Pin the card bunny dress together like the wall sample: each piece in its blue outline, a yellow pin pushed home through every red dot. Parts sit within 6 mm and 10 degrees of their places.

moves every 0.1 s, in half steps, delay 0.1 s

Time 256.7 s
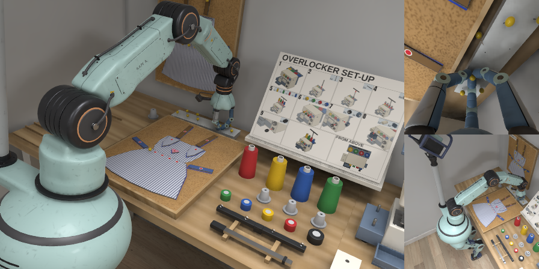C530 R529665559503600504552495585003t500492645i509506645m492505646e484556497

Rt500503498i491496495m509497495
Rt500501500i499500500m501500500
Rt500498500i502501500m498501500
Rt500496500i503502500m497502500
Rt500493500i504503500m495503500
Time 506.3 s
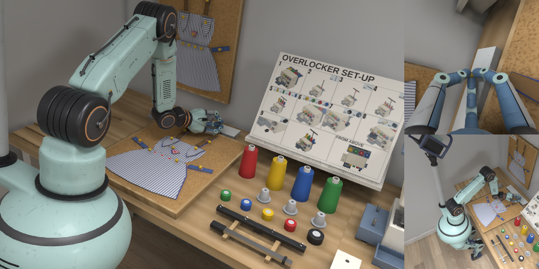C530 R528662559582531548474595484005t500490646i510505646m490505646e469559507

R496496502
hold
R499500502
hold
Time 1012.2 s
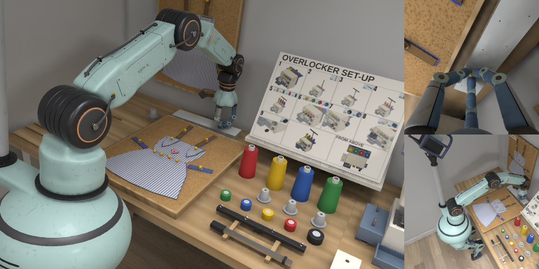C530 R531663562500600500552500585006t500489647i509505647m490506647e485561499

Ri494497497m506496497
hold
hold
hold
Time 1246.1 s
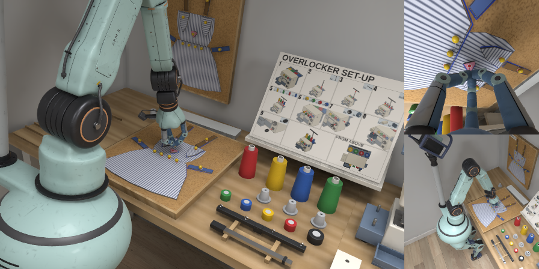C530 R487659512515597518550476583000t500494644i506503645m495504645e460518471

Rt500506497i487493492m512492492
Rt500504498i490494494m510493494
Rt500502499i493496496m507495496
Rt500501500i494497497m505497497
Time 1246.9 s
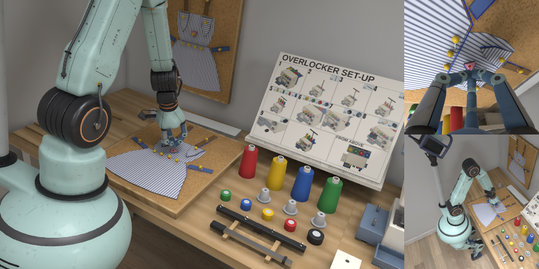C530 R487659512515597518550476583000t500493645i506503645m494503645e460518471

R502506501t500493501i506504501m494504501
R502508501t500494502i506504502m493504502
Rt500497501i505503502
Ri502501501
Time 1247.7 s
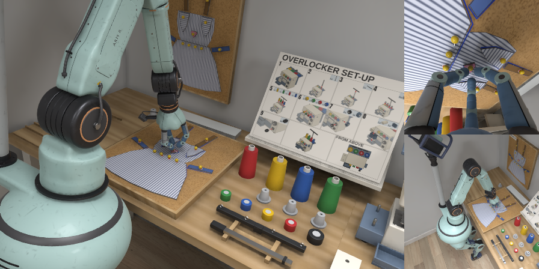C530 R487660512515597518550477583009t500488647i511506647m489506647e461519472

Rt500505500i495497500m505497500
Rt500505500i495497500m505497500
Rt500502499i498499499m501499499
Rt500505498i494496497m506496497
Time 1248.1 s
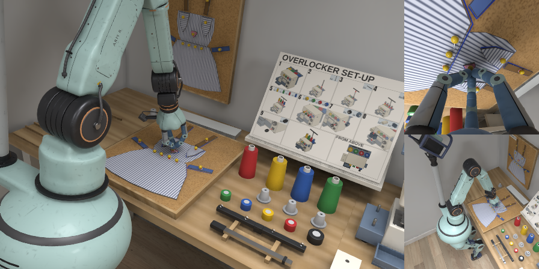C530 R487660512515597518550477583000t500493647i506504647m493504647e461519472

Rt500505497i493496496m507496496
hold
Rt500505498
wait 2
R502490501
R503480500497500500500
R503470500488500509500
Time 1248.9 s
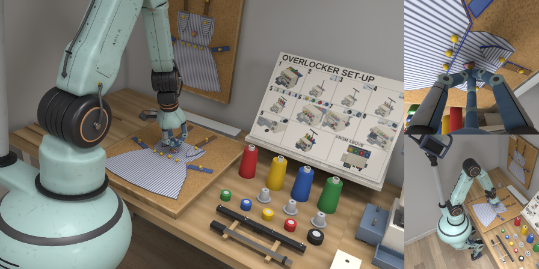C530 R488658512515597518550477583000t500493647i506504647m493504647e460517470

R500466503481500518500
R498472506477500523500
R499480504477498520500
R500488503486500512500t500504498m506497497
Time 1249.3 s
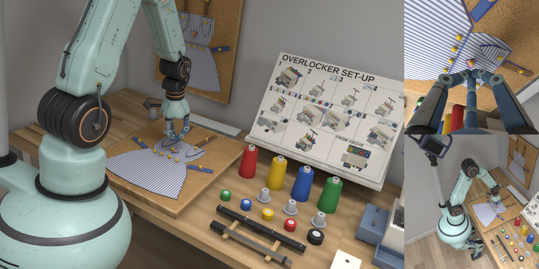C530 R487652512501600502552498586000t500493647i506504647m493504647e460517470

R502496501495500504500
Ri494497497
R500500500
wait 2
R490484497500506500500t500503498i496497497m504497497
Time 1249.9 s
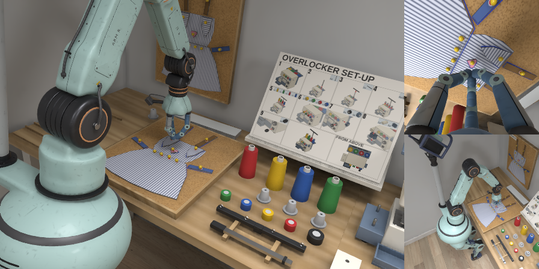C530 R488651512500600500552501586000t500493647i506504647m493504647e461517470

R478472493500514500500t500497499i501501499m499500499
R470482490500536500500t500491499i507504499m494504499
R471504488500558500500t500490500i508505500m492505500
R475516490500568500500
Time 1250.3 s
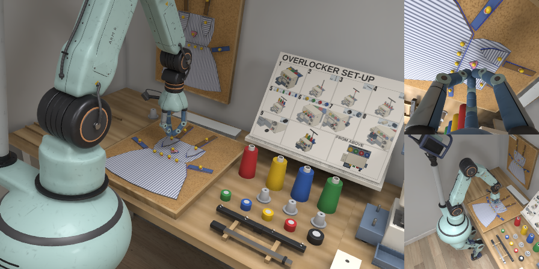C530 R483648510500600500568500574006t500488646i509506646m491505646e457515466

R473522492500568500500
R475522490497568500500t500499500
R475522490497570500500i501500500
R476520492500568500500t500501500
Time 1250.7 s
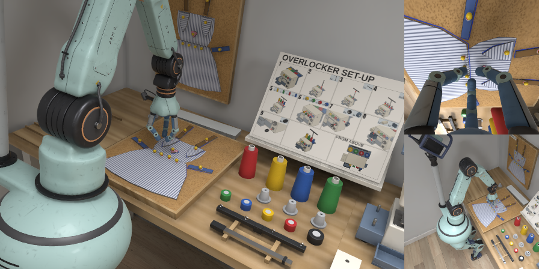C530 R477653508499600499595501530019t500482647i515509647m485509647e457516469

R476520492500566500500
R480518493500556500500
R484514495500542500500
R491506498500522500500
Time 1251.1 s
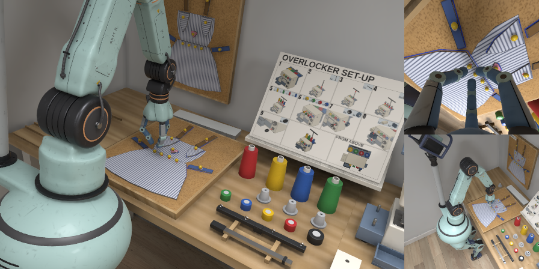C530 R472657507499600500599501486018t500483647i515509647m485509647e456517471

hold
hold
R503500500500500500500
hold
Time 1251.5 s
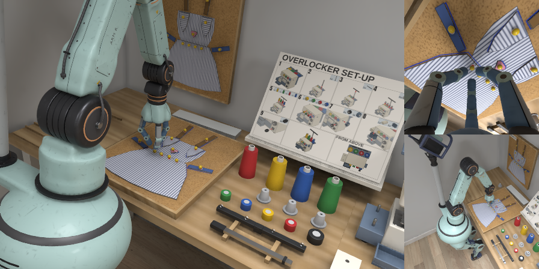C530 R472657506499600500598501480018t500483647i515509647m485509647e456517471

R500500500
Ri499500500m501499500
R497510500
R497520500501500498500
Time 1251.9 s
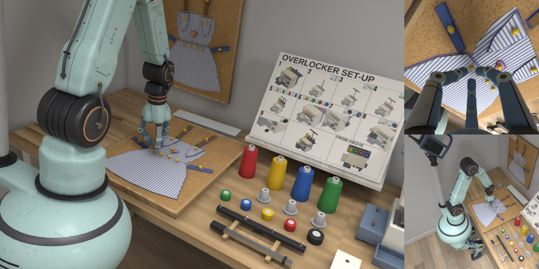C530 R472658506499600500598501480017t500483647i514509647m486508647e457517472

R499524502
R499522502
R499514502
hold
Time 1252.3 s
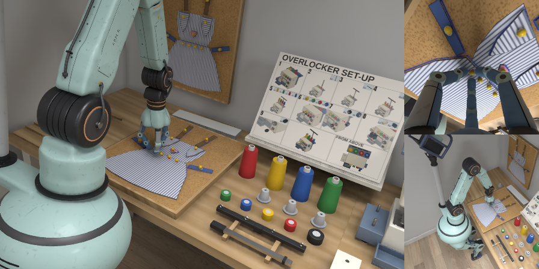C530 R471662507500600500598500480017t500483647i514509647m486508647e458520475

hold
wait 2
R500502500
R500504500
R500504500
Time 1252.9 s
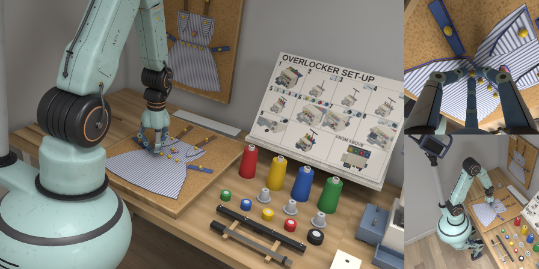C530 R471663507500600500598500480017t500483647i514509647m486508647e458520476

R500504500
R500504500
R500504500
hold
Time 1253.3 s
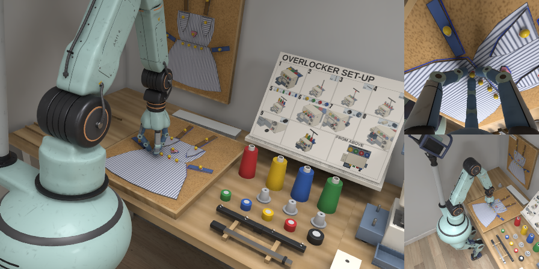C530 R471664507500600500598500480017t500483647i514509647m486508647e458520476

R500504500
hold
R500500500
Rm499501500
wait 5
R501500498
hold
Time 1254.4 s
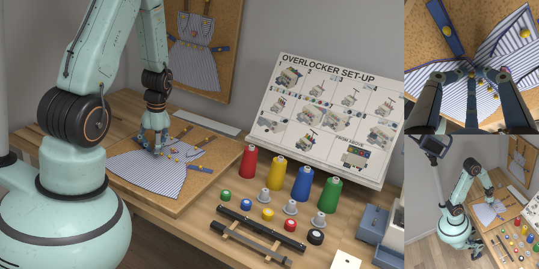C530 R471664507500600500598500480017t500483647i514509647m485509647e458520476

hold
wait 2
R500502500t500505500i495497500m504497500
hold
Rt500505500i495497500m504497500
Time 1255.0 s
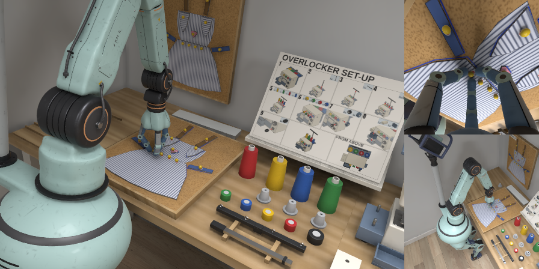C530 R471664507500600500598500480014t500485647i513508647m487508647e459520476

Rt500505500i499499499m505497500
Rt500505500m505498500
Rt500501499i497498498m501500499
Rt500503498i491495496m504497497
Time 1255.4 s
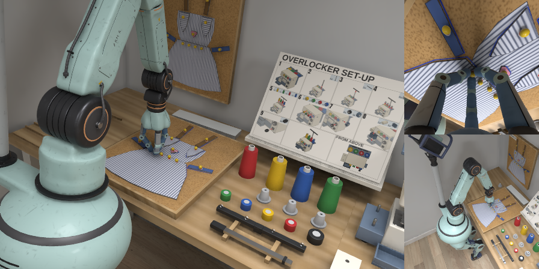C530 R471664507500600500598500480008t500490647i513507648m490506647e458520476

Rt500506496i486492493m508495494
hold
hold
Ri488494494
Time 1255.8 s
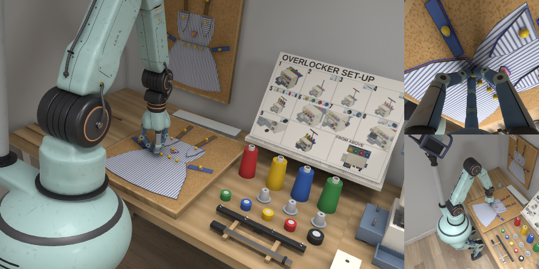C530 R472664507500600500598500480006t500491646i511507647m491505646e459520476

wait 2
Rt500503498i494497497m504498498
Rt500499500i500499500m501500500
Rt500498500i502501500m498501500
Rt500496500i504502500m496502500
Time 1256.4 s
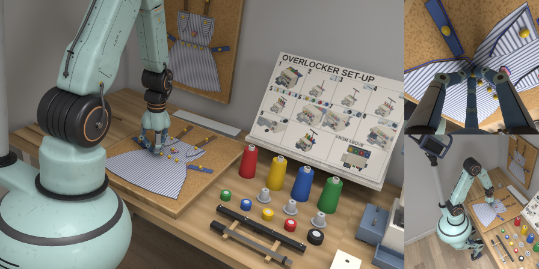C530 R472664507500600500598500480008t500489646i513507648m490506646e459520476

hold
Rt500497500
Rm499500500
Rt500498500
hold
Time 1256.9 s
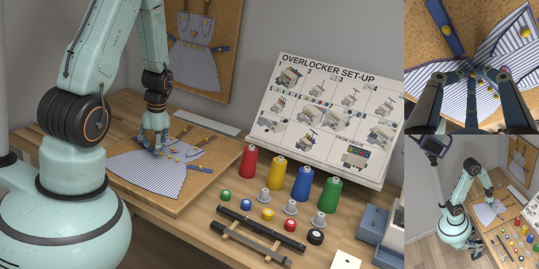C530 R471664507500600500598500480016t500485646i516509648m487507646e459520476

R500498500
Rt500500501m501500500
Ri499500499m500501500
Rt500499500
Rt500499500m499501501
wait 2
R502500501500496500500
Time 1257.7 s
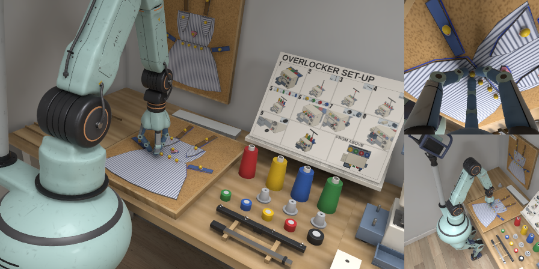C530 R471664507500600500598500480016t500484646i515509647m486508647e459520476

R504500501500492500500i499500500
hold
hold
hold
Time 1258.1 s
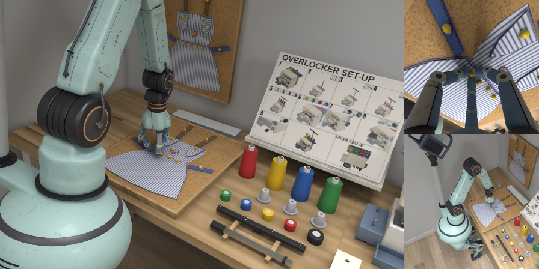C530 R472664507500600500599500483016t500484646i514509647m486508647e459520476

Rt500505500i496497500m504497500
hold
Rt500505500i496497500m505497500
Rt500505500i495497500m505497500
Rt500501500i498499499m502499499
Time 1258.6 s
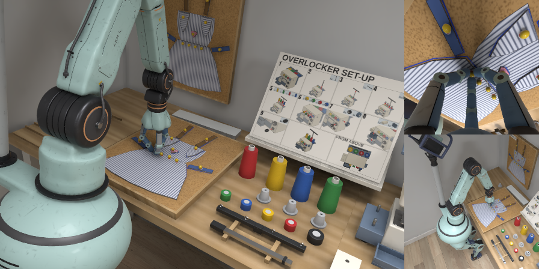C530 R472664507500600500599500483008t500488647i511506647m490506647e459520476

Rt500504498i493496496m506496496
Rt500507495i490494493m510494493
Rt500504497i493496496m506496496
Rm506497497
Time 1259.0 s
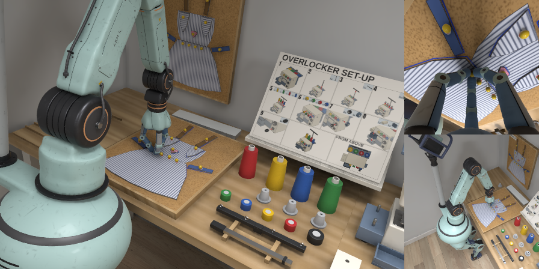C530 R472664507500600500599500483005t500490646i510505646m491505646e459520476

hold
hold
hold
R500498500
R500492500500498500500
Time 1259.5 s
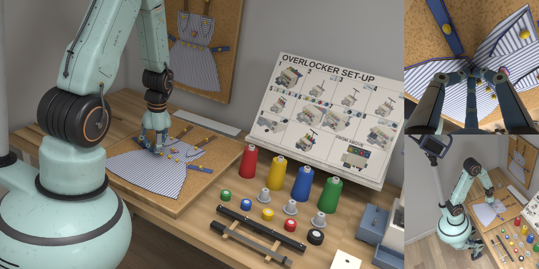C530 R472664507500600500599500483006t500489646i510505646m490505647e459520476

R502478501500496500500
R505466504500492500500
R511470509500482500500
R519484515500470500500
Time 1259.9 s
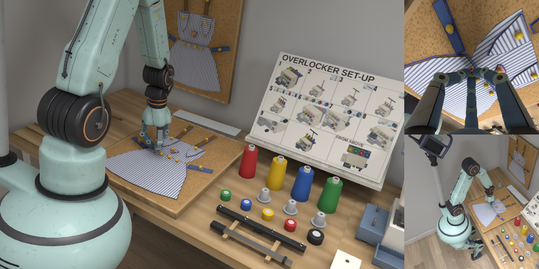C530 R473658507500600500599500488006t500489646i510505646m490505647e457517472

R523492520500466500500
R524494518500464500500
R524492518500464500500
R524492518500464500500
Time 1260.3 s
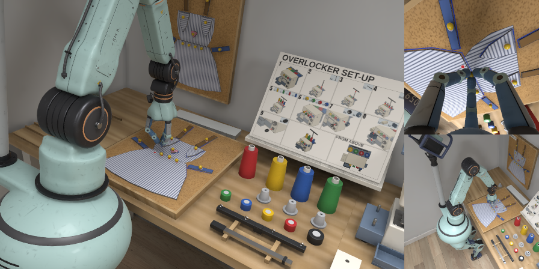C530 R478656511500600500599500515006t500489646i510505646m490505647e458518472

R524494518500464500500
R524494518500464500500
R524494518501464498500
R522492517500464500500
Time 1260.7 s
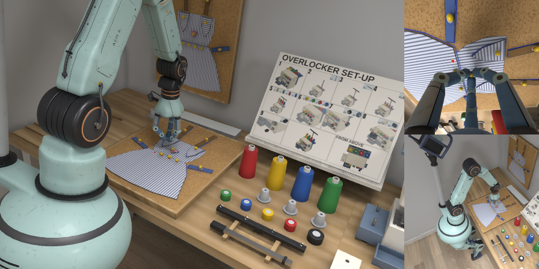C530 R483655515500600500591500541006t500489646i510505646m490505647e460519473

R524492518500464500500
R524494518500464500500
R524494518500464500500
R522492517500464500500
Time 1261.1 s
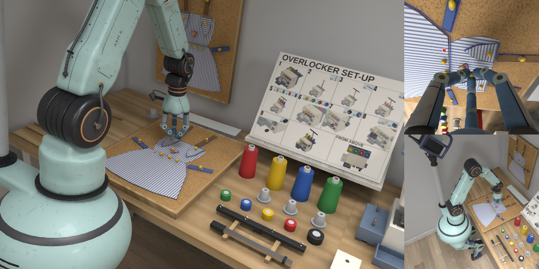C530 R488653519500600500577500564006t500489646i510505646m490505647e462521475

R522492517500464500500
R524492518500466500500
R524494518500464500500
R522494517501464498500
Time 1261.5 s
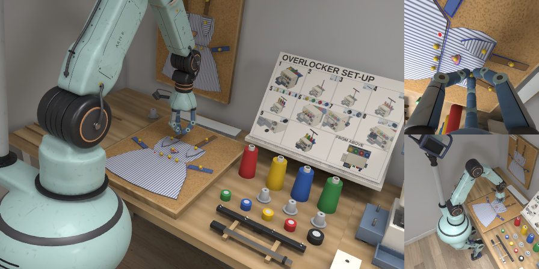C530 R493651523500600500556500583006t500489646i510505646m490505647e464522476

R522494517501464498500
R524492518500464500500
R524492518500464500500
R522492517500464500500
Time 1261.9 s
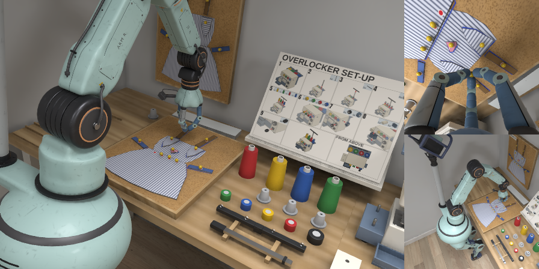C530 R498650527500600500532500595006t500489646i510505646m490505647e466524477

R521494516501464498500
R519496515502464497500
R515496514502464494500
R511498511502466494500
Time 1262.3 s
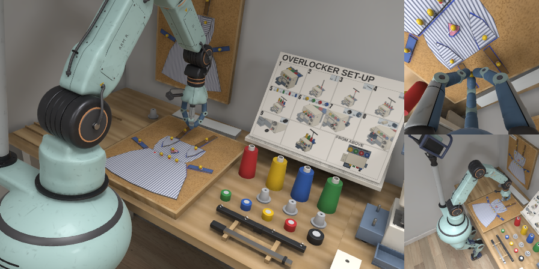C530 R503649530502600501505499600006t500489646i510505646m490505647e467525478

R510498510503466492500
R508498509503466490500
R507498510503466490500
R507500508502466491500
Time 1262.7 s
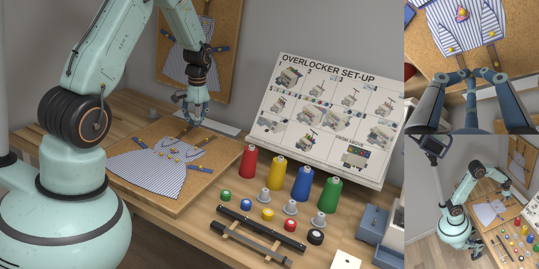C530 R505648533508600504478498598006t500489646i510505646m490505647e466524478

R507500508500466490500
R507500508501466488500
R508500509501466488500
R508500509500466490500
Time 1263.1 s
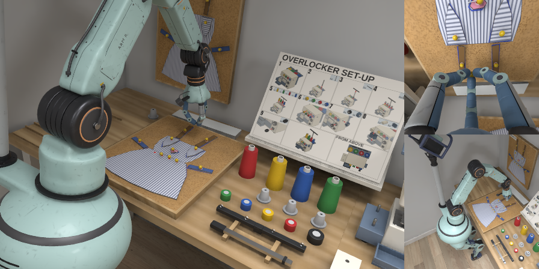C530 R506648535514599508454500589006t500489646i510505646m490505647e465524478

R507500508499466489500
R505500509500466487500
R505498509500466487500
R507498508497466488500
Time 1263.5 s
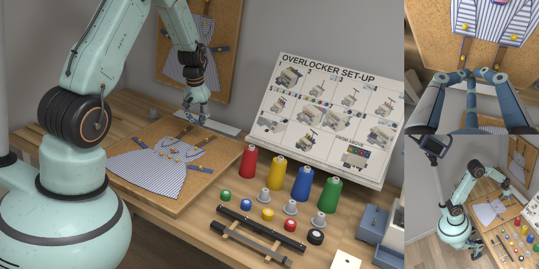C530 R508648537520597512432505573006t500489646i510505646m490505647e464524478

R508500509497466488500
R508500509497468488500
R508500509495468486500
R507500508495466486500
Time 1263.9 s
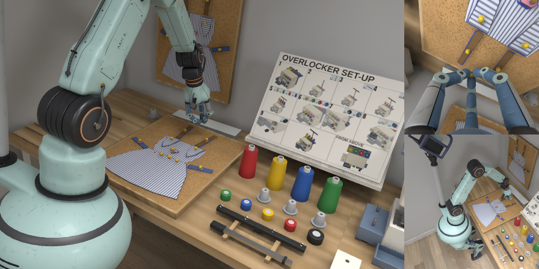C530 R510648539526595515417514554006t500489646i510505646m490505647e464524478

R507500508495466486500
R507498508494468485500
R508500509494468485500
R508500509494468485500
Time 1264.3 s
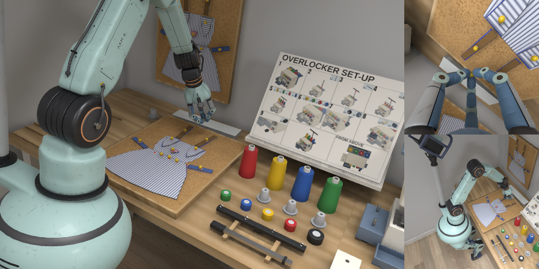C530 R512647541532593518408525531006t500489646i510505646m490505647e463524479

R508500509494468485500
R508500509493468482500i495496497
R508500509493470482500
R507500510493470482500
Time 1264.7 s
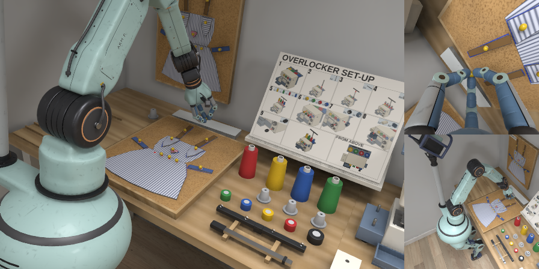C530 R514647543538590522408538506006t500489646i510505646m491505647e463524480

R510502513493472480500
R513506513494474478500
R515510517497476475500
R517512518499478472500
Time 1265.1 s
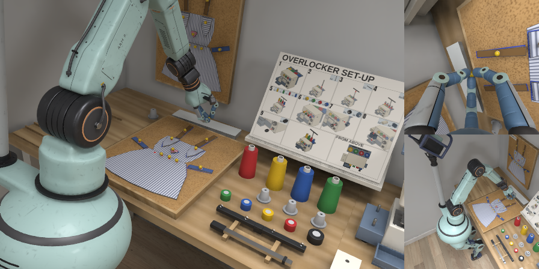C530 R516648545547584527415551486006t500489646i510505646m491505646e463526482

R519516522502480468500
R519518525504484465500
R519520527507488465500t500505497i493497496m506496496
R520522526510490465500t500506498m507495496
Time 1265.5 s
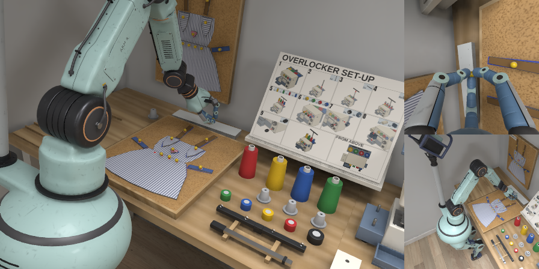C530 R520652550561571535432570477006t500489646i510505646m491505646e465533490

R522524527511492466500t500507497i492496495m508495495
R522524527511492466500
R522526527510494465500t500506497i493496496m507496496
R519526525510494465500i492495496m508495495
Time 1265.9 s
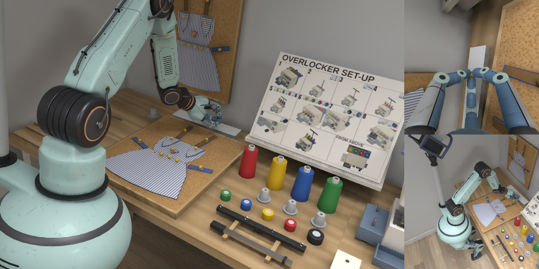C530 R526657556574551544454586479005t500489646i510505646m491505646e467546500

R515524519506496472500
R510522513505498481500
R506514505t500504498i495497497m505497497
R502504501502500497500
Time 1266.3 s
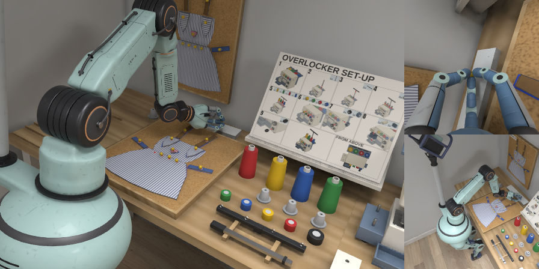C530 R529661560581535547470594482005t500489646i510505646m491505646e469557506

hold
hold
hold
R500502500
R497506500
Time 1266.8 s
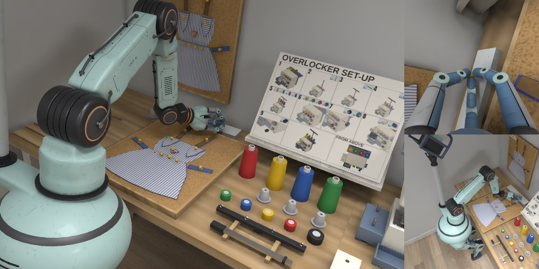C530 R529661560581534547471594483006t500489646i510505646m491505646e469557506

hold
hold
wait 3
R500502500
hold
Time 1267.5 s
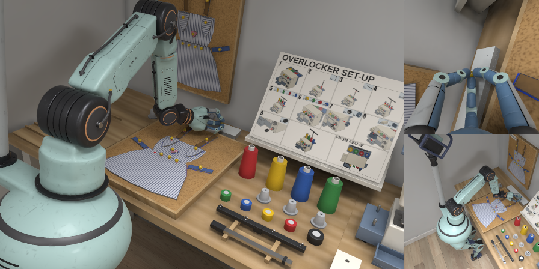C530 R528662561581534547471594483006t500489646i510505646m491505646e469558506

hold
hold
R500502500
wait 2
R500502500
